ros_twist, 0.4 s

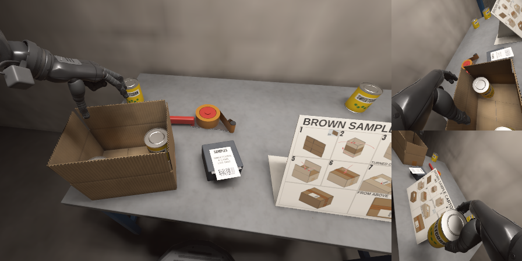R 287 -665 378, 7 7 -100, 79 61 10, 78, tips 14 1 124, 24 95 126, 6 94 125, -10 43 56, -22 42 51. L 418 260 298, 7 -4 -100, -74 67 -8, 92, tips 15 7 124, 24 -100 125, 6 -101 125, -10 -40 66, -22 -39 59. Base. Head 5 47. Camera 93 -8 598, 64 7 -77, 9 -100 -2

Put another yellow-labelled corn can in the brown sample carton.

right_twist: {linear: {x: 0.005, y: 0.024, z: 0.012}, angular: {x: -0.02, y: 0.00, z: 0.00}}
right_gripper: {position: 0.063}
right_thumb: {thumb_x: 0.004, thumb_y: 0.000, thumb_z: 0.000}
right_index: {index_x: -0.001, index_y: 0.003, index_z: 0.000}
right_middle: {middle_x: 0.000, middle_y: 0.000, middle_z: 0.000}
right_ring: {ring_x: 0.000, ring_y: 0.000, ring_z: 0.000}
right_little: {little_x: 0.000, little_y: 0.000, little_z: 0.000}
left_twist: {linear: {x: 0.005, y: 0.022, z: -0.008}, angular: {x: -0.02, y: 0.00, z: 0.00}}
left_gripper: {position: 0.092}
left_thumb: {thumb_x: 0.000, thumb_y: 0.000, thumb_z: 0.000}
left_index: {index_x: 0.000, index_y: 0.000, index_z: 0.000}
left_middle: {middle_x: 0.000, middle_y: 0.000, middle_z: 0.000}
left_ring: {ring_x: 0.000, ring_y: 0.000, ring_z: 0.000}
left_little: {little_x: 0.000, little_y: 0.000, little_z: 0.000}
cmd_vel: {linear: {x: 0.140, y: 0.190}, angular: {z: -0.198}}
head: {pan: 0.00, tilt: 0.00}
